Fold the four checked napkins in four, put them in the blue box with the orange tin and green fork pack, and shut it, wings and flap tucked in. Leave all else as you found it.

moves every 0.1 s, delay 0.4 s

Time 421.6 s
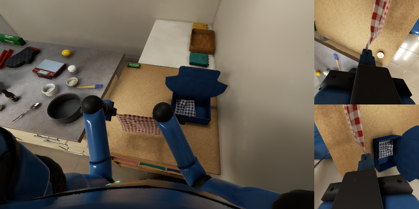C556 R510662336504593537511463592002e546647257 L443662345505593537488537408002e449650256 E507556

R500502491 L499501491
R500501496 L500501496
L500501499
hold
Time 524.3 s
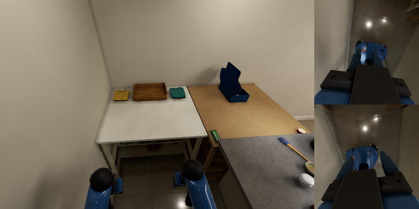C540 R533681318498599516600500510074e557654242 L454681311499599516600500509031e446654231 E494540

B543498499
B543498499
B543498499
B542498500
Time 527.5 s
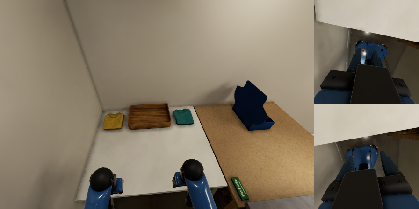C540 R533681318498599516600500510074e557654239 L454681311499599516600500509031e446654228 E494540

E424534
E411540
E420536
E448523
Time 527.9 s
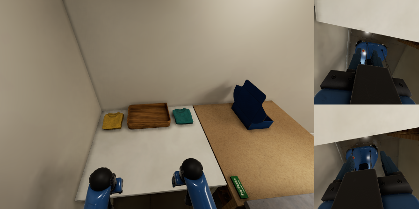C541 R529681320498599516599500514074e556654241 L450681309498599516599500513031e446654226 E492541

hold
hold
hold
hold
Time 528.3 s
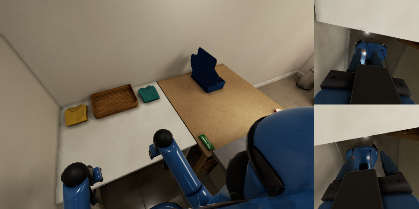C550 R497677326492599514588500547074e549651262 L426678289493599514588500547031e451651210 E472550

hold
hold
R501500502500502500500
R501500504499505500500
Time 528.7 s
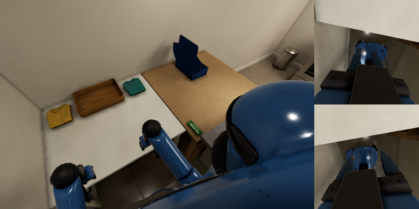C551 R492677326492599513585500552074e547651265 L423677285492599514586500552031e452651207 E469552

R502500508499508501500
R504500511499511501500
R505500513498514501500
R505501515498515501500
R506501515498516501500
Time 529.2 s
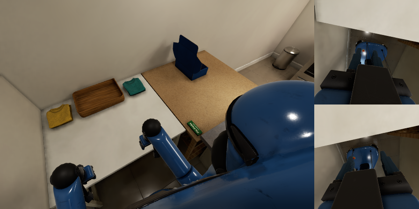C551 R492677328492599513589501546074e546651266 L423677285492599514586500552031e452651207 E469552

R507501515498516501500
R507501515499516501500
R508501514499516500500
R508501514498516500500
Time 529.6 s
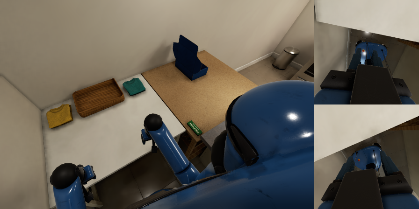C551 R494678334493599511597504525074e543651269 L423677285492599514586500552031e452651207 E469552

R509502513498516501500
R510502513498516501500
R510502512498516501500
R511502511498515501500
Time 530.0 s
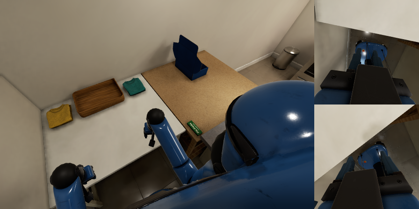C551 R498678341495599510600505500074e540651273 L423677285492599514586500552031e452651207 E469552

R512502511499515501500
R513502510499516501500
R513502510499516500500
R514502509499516500500
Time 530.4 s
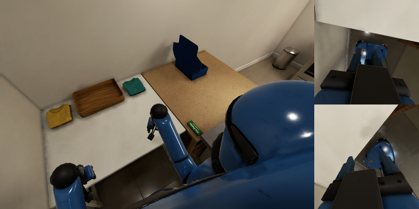C551 R503679346495600508597507475074e539651276 L423677285492599514586500552031e452651207 E469552

R515503509498516500500
R516504510498516500500
R517503510499516500500
R517503509499516500500
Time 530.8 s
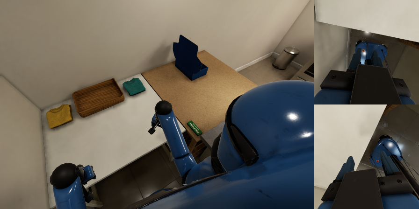C551 R508680351496600507588507452074e539651278 L423677285492599514586500552031e452651207 E469552

R517504509499516500500
R517504510499516499500
R518504510499516499500
R518504509499516500500
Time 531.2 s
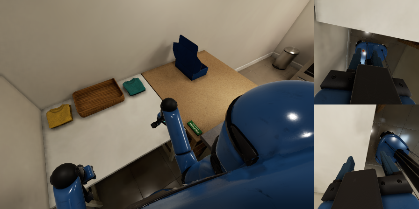C551 R516682355497600505573506432074e539651280 L423677285492599514586500552031e452651207 E469552

R518505509499516500500
R518505509499516500500
R518505509499516500500
R518505509499516499500
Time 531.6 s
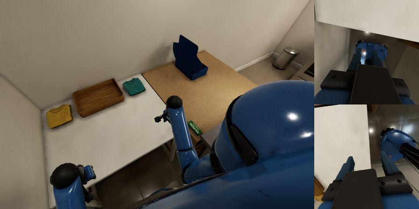C551 R524684359499600504553504416074e539650283 L423677285492599514586500552031e452651207 E469552

R517506509499516499500
R517506509499516500500
R517506508499516500500
R517505508499515500500
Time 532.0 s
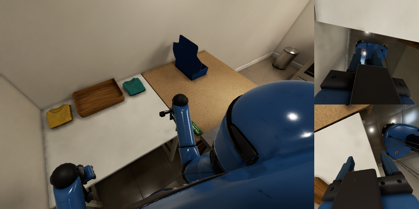C551 R532687363500600502531502405074e540650286 L423677285492599514586500552031e452651207 E469552

R517505508499515500500
R516506508500516500500
R516507508500516500500
R516507507500516499500
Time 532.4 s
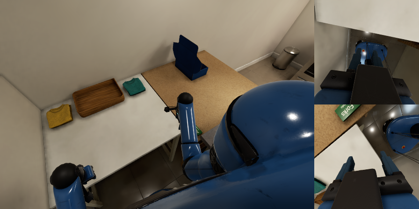C551 R539689367500600500507500400074e541649289 L423677285492599514586500552031e452651207 E469552

R516508507500516499500
R516508507500516500500
R517508507501516500500
R516508506501516500500
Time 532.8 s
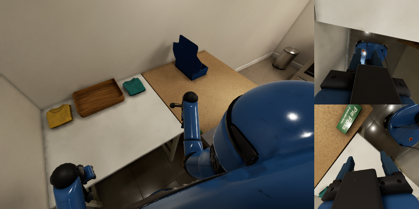C551 R547693371500600500482500402074e543649292 L423677285492599514586500552031e452651207 E469552

R516509505500516500500
R516509505500516500500
R516509506500516499500
R516510506500516499500
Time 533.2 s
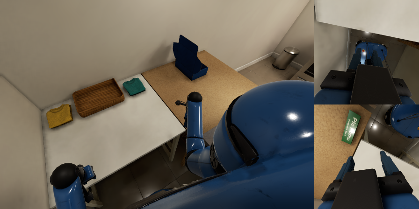C551 R554696374500600500458500409074e544648295 L423677285492599514586500552031e452651207 E469552

R516510505500516500500
R516510505500516500500
R516510505500516500500
R514510503500514500500
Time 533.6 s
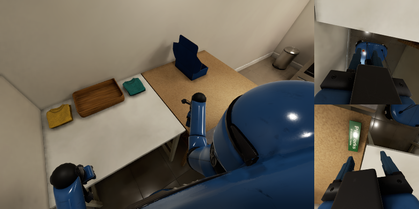C551 R561701376500600500437500423074e546647298 L423677285492599514586500552031e452651207 E469552

R512508503501512499500
R509505502501509499500
R506503502500506500500
R503502501
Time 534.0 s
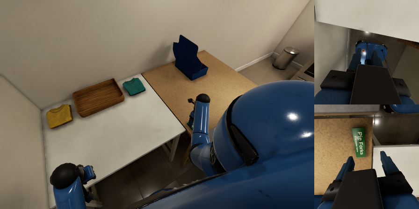C551 R568706378499600499420499440074e549646301 L423677285492599514586500552031e452651207 E469552

hold
hold
hold
R500502500500500500497
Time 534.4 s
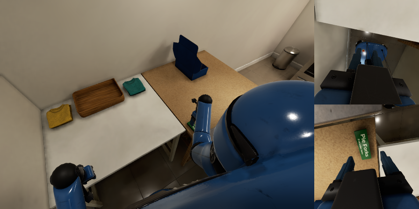C551 R571708379500600499414500448074e550645302 L423677285492599514586500552031e452651207 E469552

R501506500500500500495
R503510502
R504514503
R503517503501499500497
R503519502501499500495
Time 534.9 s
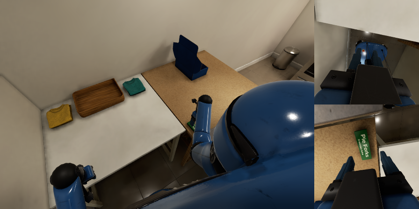C551 R571709379500600499415500448074e550645303 L423677285492599514586500552031e452651207 E469552

R503520501
R502520501
R501520501
R500520500
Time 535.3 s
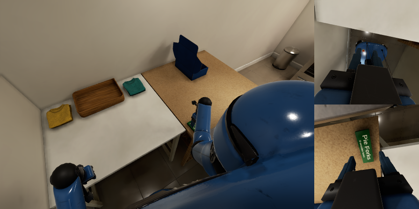C551 R573716380500600500415500447064e551644304 L423677285492599514586500552031e452651207 E469552

R500519499
R500516500
R500511500
R500507500
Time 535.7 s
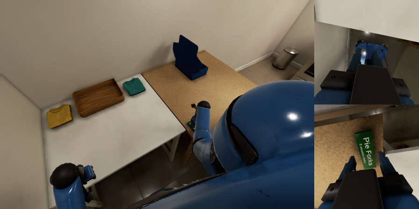C551 R573726381500600500415500447064e552643307 L423677285492599514586500552031e452651207 E469552

hold
hold
hold
hold
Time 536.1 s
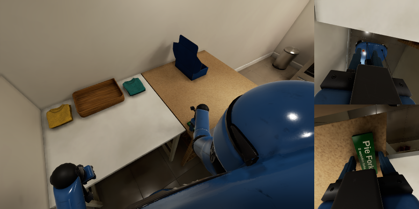C551 R573731381500600500415500447064e553642310 L423677285492599514586500552031e452651207 E469552

R500500500500500499497
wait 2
R500500500500500500497
hold
R500499500500500500497
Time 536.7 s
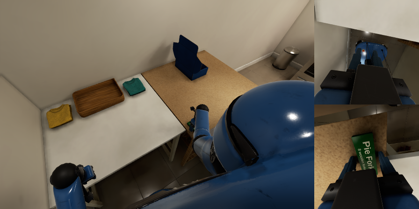C551 R573731381501600500415501447063e552642310 L423677285492599514586500552031e452651207 E469552

hold
R500500499500500500497
hold
R500500500500500500497
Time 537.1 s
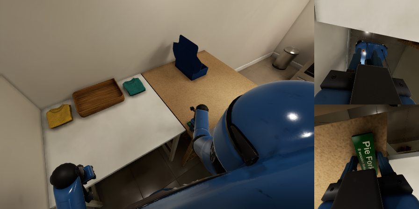C551 R573732381501600500415501447055e552642310 L423677285492599514586500552031e452651207 E469552

hold
R500499500500500500497
hold
R500500500500500500497
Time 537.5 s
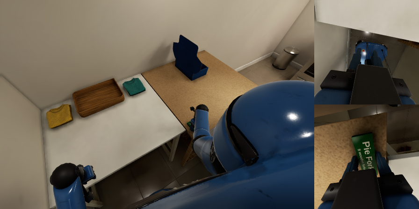C551 R573732381501600500415501447049e552642310 L423677285492599514586500552031e452651207 E469552

hold
R500500500500500500497
hold
R500500500500500500497
hold
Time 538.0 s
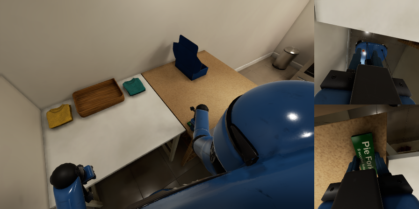C551 R573731381501600500415501447044e552642310 L423677285492599514586500552031e452651207 E469552

hold
R500500500500500500497
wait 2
R500495500
R499489501
R498481502500500501500
R497474503
R495467505500498500500
R492462506500497500500
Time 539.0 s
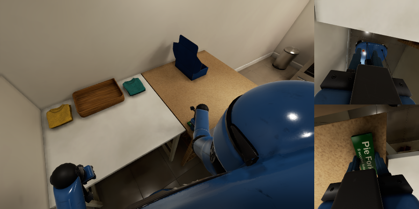C551 R573729381501600500415501447044e552642309 L423677285492599514586500552031e452651207 E469552

R488460506500496500500
R485461506500496500500
R483466504499495500500
R483473501499494501500
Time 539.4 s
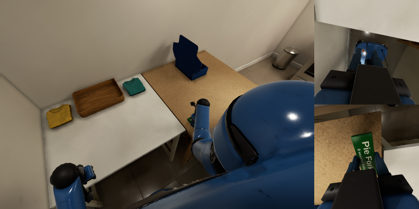C551 R571715383500600501416500445044e551644306 L423677285492599514586500552031e452651207 E469552

R485481499500491501500
R487488496500487500500
R487492494500484500500
R485493494501484500500
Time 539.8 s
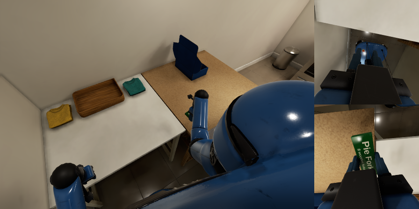C551 R564700385500600500421500439044e548644306 L423677285492599514586500552031e452651207 E469552

R485493493501484500500
R484494492500484500500
R484495492500484500500
R483495492500484500500
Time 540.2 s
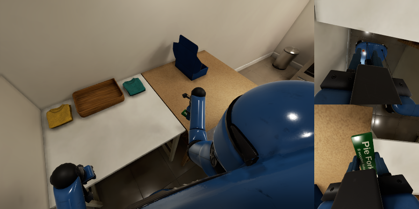C551 R557696383500600501436501423044e546645303 L423677285492599514586500552031e452651207 E469552

R483495490500484500500
R483496490501483500500
R483496490501484501500
R482497489500484501500
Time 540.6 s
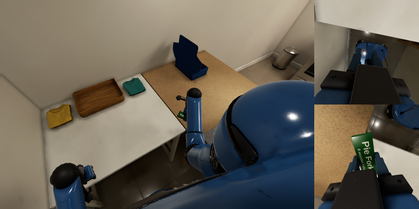C551 R550693379500600502458501409044e544647299 L423677285492599514586500552031e452651207 E469552

R483496490500484500500
R483497490500484500500
R483497490501484500500
R483496489501484500500
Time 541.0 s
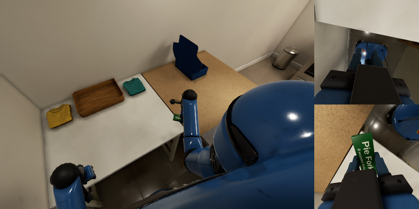C551 R542691375499600503482502402044e542648295 L423677285492599514586500552031e452651207 E469552

R484496488500484500500
R484496489500484500500
R485496490501484500500
R485495490501484500500
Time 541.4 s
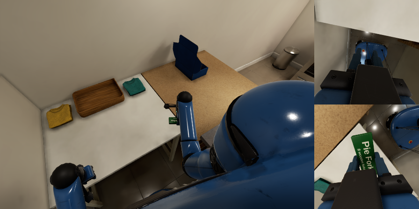C551 R535690370498600503507504400044e540649290 L423677285492599514586500552031e452651207 E469552

R485495489501484500500
R485496488501484500500
R486495488501484500500
R486495488501484500500
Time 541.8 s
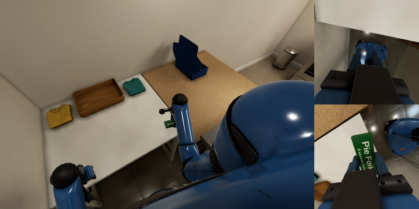C551 R528688365498600504532505405044e539650286 L423677285492599514586500552031e452651207 E469552

R485495488502484499500
R485495488502484499500
R486495488501484500500
R486496487501484500500
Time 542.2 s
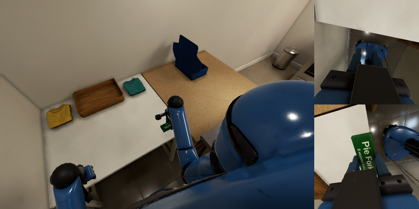C551 R521686360497600505554506416044e539650282 L423677285492599514586500552031e452651207 E469552

R486496487501484500500
R487496487501484500500
R487496488501484500500
R487496488502484500500
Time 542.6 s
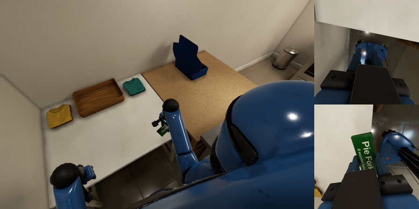C551 R515684354497600507573507432044e539651278 L423677285492599514586500552031e452651207 E469552

R487496488502484500500
R488496488501484499500
R489496488501484499500
R489497488501484499500
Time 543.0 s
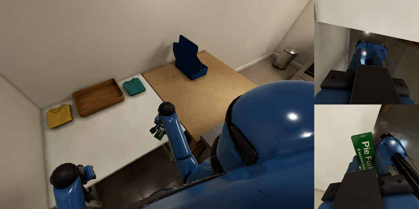C551 R509682349495599509588509453044e540651274 L423677285492599514586500552031e452651207 E469552

R489497488502484499500
R490497488502484499500
R491497488502484499500
R491497487502484499500
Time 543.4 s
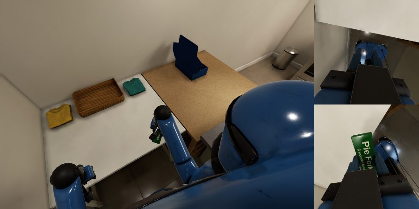C551 R504681344495599510597508476044e541651272 L423677285492599514586500552031e452651207 E469552

R491497487501484499500
R492497487501484499500
R492497487502484499500
R492498487502484499500
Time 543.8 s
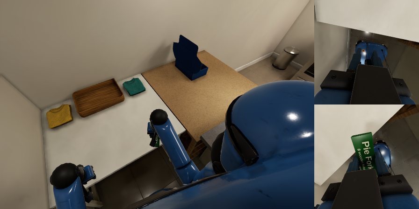C551 R499679338494599512600506502044e543651269 L423677285492599514586500552031e452651207 E469552

R493498487502484498500
R494498487502485498500
R494498488501486499500
R495498490501488500500
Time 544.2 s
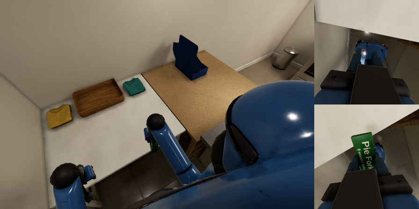C551 R495678332493599513596504527044e545651267 L423677285492599514586500552031e452651207 E469552

R497498492501491500500
R498499495500494500500
R499500498500497500500
hold
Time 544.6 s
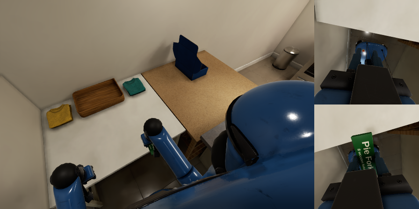C551 R493678327492599514588501547044e547651265 L423677285492599514586500552031e452651207 E469552

hold
hold
E508498
E532493
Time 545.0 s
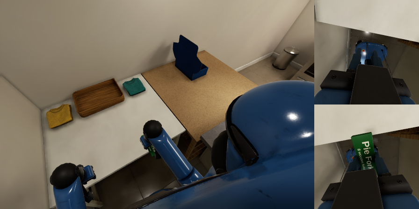C551 R492678326491599514586500552044e548651264 L423677285492599514586500552031e452651207 E469552

E562486
E585481
E587481
E567485
hold
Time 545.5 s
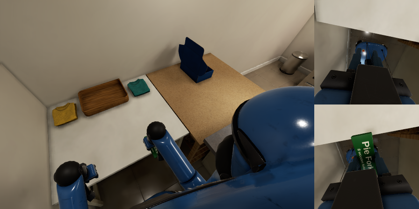C550 R503678326493599514591501541044e551651258 L430678293494599515591500542031e449651213 E475550

hold
hold
hold
hold
